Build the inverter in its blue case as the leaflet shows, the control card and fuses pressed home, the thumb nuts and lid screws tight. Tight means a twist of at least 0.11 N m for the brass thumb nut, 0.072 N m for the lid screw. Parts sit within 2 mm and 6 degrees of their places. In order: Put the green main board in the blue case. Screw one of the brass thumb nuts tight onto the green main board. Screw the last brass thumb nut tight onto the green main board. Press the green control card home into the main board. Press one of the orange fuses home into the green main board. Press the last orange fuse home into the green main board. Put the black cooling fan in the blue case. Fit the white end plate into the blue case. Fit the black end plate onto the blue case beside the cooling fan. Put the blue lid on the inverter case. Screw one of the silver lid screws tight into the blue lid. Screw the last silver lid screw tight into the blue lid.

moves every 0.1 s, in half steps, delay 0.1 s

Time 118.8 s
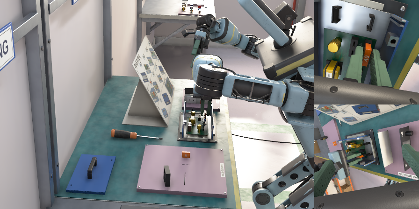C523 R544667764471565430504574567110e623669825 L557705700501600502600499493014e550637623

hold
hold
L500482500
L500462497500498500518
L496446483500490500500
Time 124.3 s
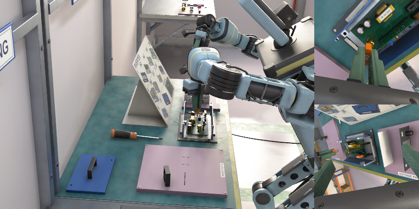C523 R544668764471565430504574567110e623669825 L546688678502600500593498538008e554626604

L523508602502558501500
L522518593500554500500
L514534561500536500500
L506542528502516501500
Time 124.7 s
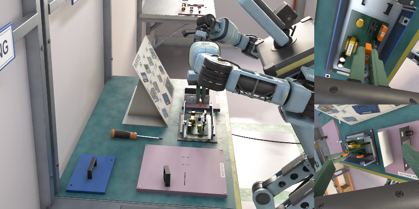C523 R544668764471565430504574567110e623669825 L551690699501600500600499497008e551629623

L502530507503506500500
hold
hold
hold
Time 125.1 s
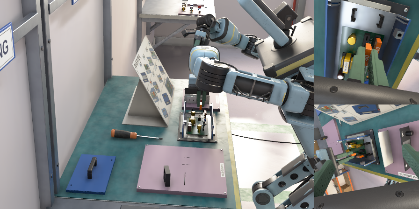C523 R544667764471565430504574567110e623669825 L552695700501600501600499492008e551632623

L498514499
L497526497
L498528499
L499520502499498502500
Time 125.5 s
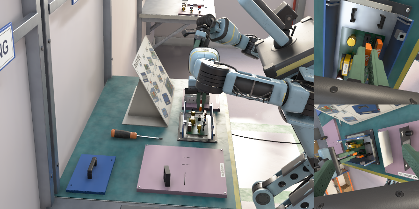C523 R544668764471565430504574567110e623669825 L551699700502600501600499492008e550634623

L500512500
L500504500500500500500
hold
hold
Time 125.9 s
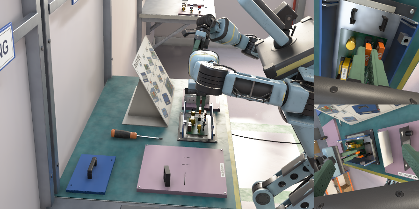C523 R544667764471565430504574567110e623669825 L551701700501600501600499493008e550635624

L500508500
L500516500
L500520500
L500522500
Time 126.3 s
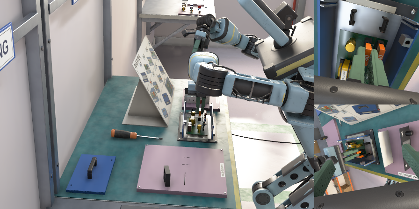C523 R544667764471565430504574567110e623669825 L551703700501600501600499493008e550636624

L500526500
L498530499
L498526499
hold
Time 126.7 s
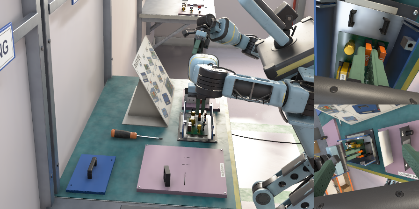C523 R544667764471565430504574567110e623669825 L551705700501600501600499493008e550637624

hold
L498512499
L498504499498500499510
L500502500498500499506
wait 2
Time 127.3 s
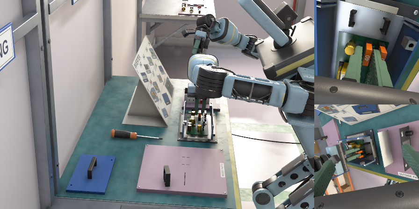C523 R544668764471565430504574567110e623669825 L551705700502600501600498493014e550637624

hold
hold
L500482500e501484496
L500464497500500500526e504476495
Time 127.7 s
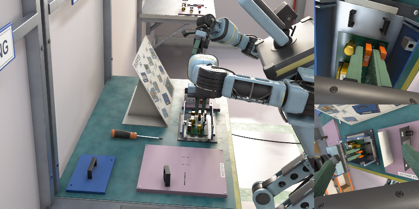C523 R544667764471565430504574567110e623669825 L551704700502600501600498493014e550636624

L496448486e506466484
L493442471e506468471
L483456442500498500500
L476480413500496500500
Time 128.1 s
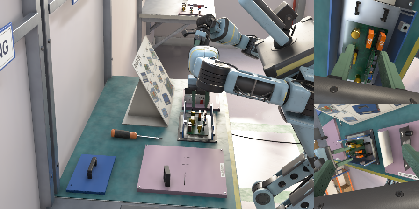C523 R544668764471565430504574567110e623669825 L549693694501600500600499493040e551630617

L471492401500494500500
L469498399500494500500
L471500401500494500500
L472500399e528502412
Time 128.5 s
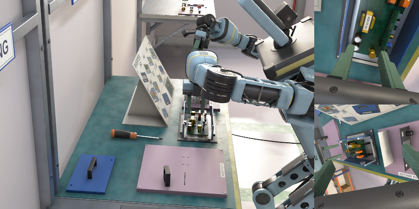C523 R544667764471565430504574567110e623669825 L543692672501600501600499498040e555631595

L472498399498496499500e534498414
L472498399498494499500
L469500399498494499500
L469500399500496500500
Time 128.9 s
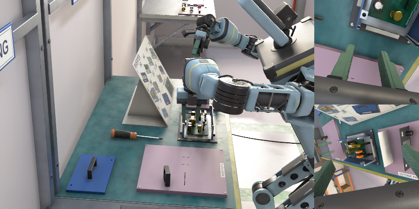C523 R544667764471565430504574567110e623669825 L536692650501600501600499501040e562633578

L472498399499496502500
L472498399499494502500e546504442
L471498401
L471498401500496500500
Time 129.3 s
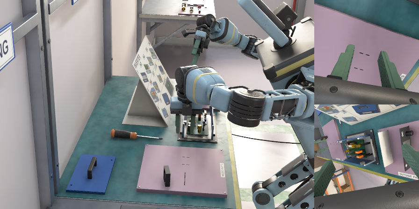C523 R544668764471565430504574567110e623670825 L530692628500600501600500505040e573635564

L471498401498494499500
L472500399498494499500
L471500401499494502500e537504468
L471500401499494502500
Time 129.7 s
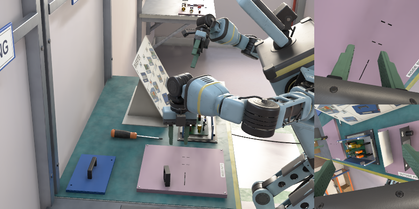C523 R544667764471565430504574567110e623670825 L524691607501600501600499509040e581637555

L471498401
L472500405500496500500
L475498414500496500500
L480498429499496502500
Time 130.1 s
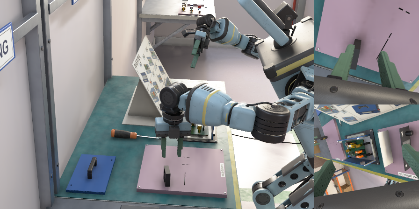C523 R544668764471565430504574567110e623669825 L517691586500600501599499512040e586639552

L489500460
L496500486
L500500500498500499500
hold
